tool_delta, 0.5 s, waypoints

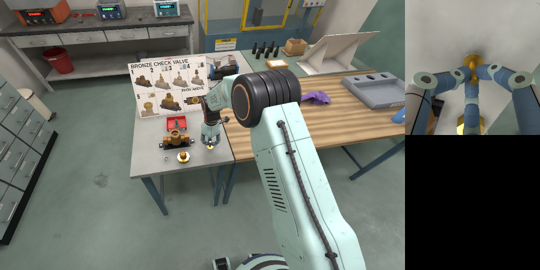R 37 693 519, 0 100 -1, 0 -1 -100, 6, tips 0 -10 145, 11 6 146, -9 4 146. Camera 1534, 0 77 63, 100 0 0

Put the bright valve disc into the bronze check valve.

R482498432500500492498t500514492i480488486m521489485
